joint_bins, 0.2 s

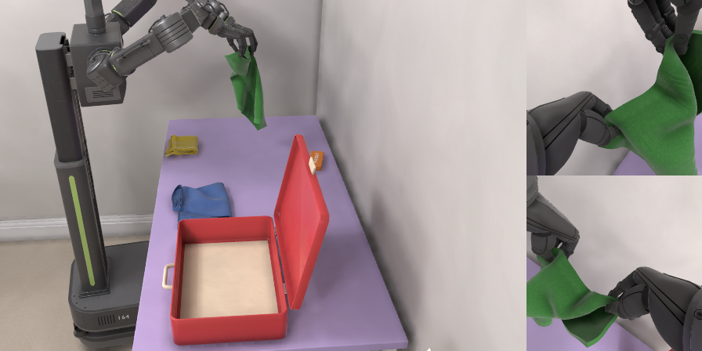R joints 129 36 -107 114 69 -80 91, 537 -109 490, 25 -3 -97, 95 -19 25, 0, tips 12 35 105, 19 44 106, 2 42 107, -11 38 102, -23 39 92. L joints 131 24 -125 100 74 -34 67, 597 10 451, 26 -12 -96, -86 42 -29, 0, tips 10 -38 102, 18 -50 107, 2 -46 105, -10 -40 103, -23 -41 92. Torso joints 791. Base. Camera 166 -1968 1097, 21 84 -51, 97 -24 0

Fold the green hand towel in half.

148 108 105 113 152 128 145 1 128 128 128 128 128 128 128 128 128 128 128 128 128 128 128 119 121 129 109 147 135 102 0 128 128 128 128 128 128 128 128 128 128 128 128 128 128 128 127 128 128 128
